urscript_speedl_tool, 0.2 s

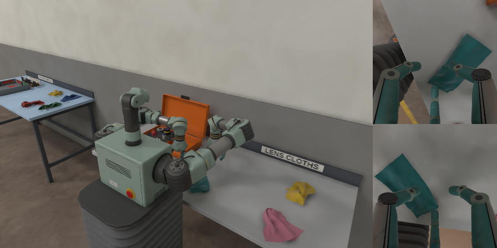R 173 831 1252, 3 100 1, 61 -1 -79, 64, tips 0 -40 147, 35 20 146, -35 20 147. L -36 831 1225, -3 100 -1, 33 1 95, 64, tips 0 40 147, 35 -20 147, -35 -20 146. Base. Camera 966, 0 43 90, 100 -1 0

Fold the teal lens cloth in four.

speedl(in_tool([-0.022, -0.016, 0.056, 0.00, -0.02, -0.02]), a=5) # right
rq_move(128) # right
set_thumb([0.000, -0.007, 0.000]) # right
set_index([0.007, 0.002, 0.000]) # right
set_middle([-0.011, 0.009, 0.001]) # right
speedl(in_tool([-0.029, 0.003, 0.058, -0.01, -0.03, 0.02]), a=5) # left
rq_move(130) # left
set_thumb([0.000, 0.007, 0.000]) # left
set_index([0.007, -0.005, 0.000]) # left
set_middle([-0.005, -0.003, 0.000]) # left
set_base([0.000, 0.000, 0.00])
